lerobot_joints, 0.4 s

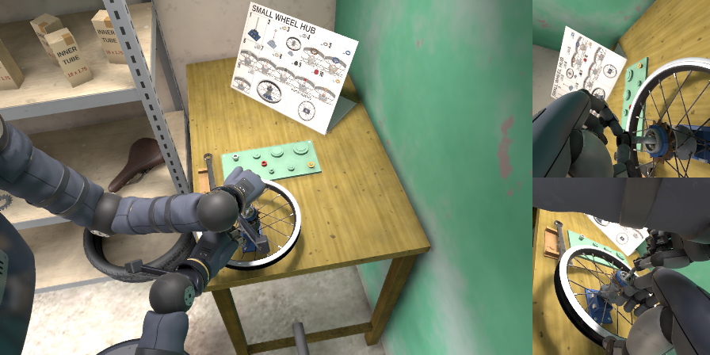R joints 28 11 -68 104 14 -48 20, 404 165 115, 18 29 -94, 50 80 34, 40, tips 15 20 124, 21 75 125, 4 74 126, -12 75 122, -27 77 109. L joints 16 9 -25 108 -40 -114 34, 470 268 149, -23 43 -87, -78 -62 -10, 5, tips 18 -32 107, 18 -59 108, 7 -45 63, -10 -43 56, -22 -42 51. Torso joints 777. Base. Camera 475 -289 897, 6 63 -77, 98 -17 -6
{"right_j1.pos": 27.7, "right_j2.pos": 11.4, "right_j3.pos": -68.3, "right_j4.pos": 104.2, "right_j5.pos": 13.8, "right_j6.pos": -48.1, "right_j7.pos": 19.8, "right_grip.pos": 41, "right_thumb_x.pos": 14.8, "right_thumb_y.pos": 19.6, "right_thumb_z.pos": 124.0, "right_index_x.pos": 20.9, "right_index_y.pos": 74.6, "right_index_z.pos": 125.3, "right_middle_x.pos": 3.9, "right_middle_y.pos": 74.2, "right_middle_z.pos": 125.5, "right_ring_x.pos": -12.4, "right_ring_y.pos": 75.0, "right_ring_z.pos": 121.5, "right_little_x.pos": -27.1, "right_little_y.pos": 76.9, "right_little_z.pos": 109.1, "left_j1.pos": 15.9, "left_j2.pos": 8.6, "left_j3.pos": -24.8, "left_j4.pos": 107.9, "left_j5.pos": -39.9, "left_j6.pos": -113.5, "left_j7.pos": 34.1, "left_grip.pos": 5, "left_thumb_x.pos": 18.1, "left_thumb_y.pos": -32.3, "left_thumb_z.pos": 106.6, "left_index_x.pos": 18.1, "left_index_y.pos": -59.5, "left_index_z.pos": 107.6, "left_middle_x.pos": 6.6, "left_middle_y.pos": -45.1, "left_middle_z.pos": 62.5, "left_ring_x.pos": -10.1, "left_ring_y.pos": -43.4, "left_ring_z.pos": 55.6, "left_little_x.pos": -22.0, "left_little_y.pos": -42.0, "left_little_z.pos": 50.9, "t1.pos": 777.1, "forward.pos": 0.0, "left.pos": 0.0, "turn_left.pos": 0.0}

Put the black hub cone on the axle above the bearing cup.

{"right_j1.pos": 27.7, "right_j2.pos": 11.4, "right_j3.pos": -68.3, "right_j4.pos": 104.3, "right_j5.pos": 13.7, "right_j6.pos": -48.1, "right_j7.pos": 19.9, "right_grip.pos": 42, "right_thumb_x.pos": 14.9, "right_thumb_y.pos": 18.7, "right_thumb_z.pos": 124.3, "right_index_x.pos": 20.9, "right_index_y.pos": 74.8, "right_index_z.pos": 125.2, "right_middle_x.pos": 4.0, "right_middle_y.pos": 74.0, "right_middle_z.pos": 125.2, "right_ring_x.pos": -12.3, "right_ring_y.pos": 74.4, "right_ring_z.pos": 121.5, "right_little_x.pos": -27.1, "right_little_y.pos": 77.1, "right_little_z.pos": 109.0, "left_j1.pos": 15.6, "left_j2.pos": 8.6, "left_j3.pos": -25.2, "left_j4.pos": 106.5, "left_j5.pos": -40.3, "left_j6.pos": -113.0, "left_j7.pos": 34.6, "left_grip.pos": 0, "left_thumb_x.pos": 19.3, "left_thumb_y.pos": -42.6, "left_thumb_z.pos": 101.2, "left_index_x.pos": 19.8, "left_index_y.pos": -48.8, "left_index_z.pos": 102.0, "left_middle_x.pos": 6.6, "left_middle_y.pos": -44.8, "left_middle_z.pos": 63.2, "left_ring_x.pos": -10.2, "left_ring_y.pos": -43.7, "left_ring_z.pos": 55.4, "left_little_x.pos": -21.7, "left_little_y.pos": -42.1, "left_little_z.pos": 51.0, "t1.pos": 777.0, "forward.pos": 0.0, "left.pos": 0.0, "turn_left.pos": 0.0}
